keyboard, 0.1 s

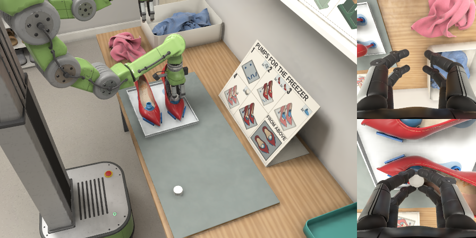R -17 964 1065, 0 100 1, -35 -1 94, 4, tips 19 -10 146, 18 10 146, -18 10 146, -18 -8 146. L -144 781 1391, 0 100 0, -23 0 97, 29, tips 18 22 147, 18 -22 147, -18 -22 147, -18 22 146. Base. Camera 1041, 0 72 69, 100 0 0

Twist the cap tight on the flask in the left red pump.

R> x4
